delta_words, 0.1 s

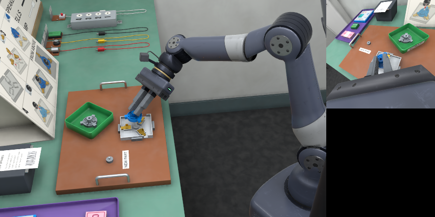R -121 842 984, -62 57 -54, -65 1 76, 15. Base. Camera 934, -3 65 76, 100 5 0

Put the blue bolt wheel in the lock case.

R down 1 cw 1 close 7 B500500500
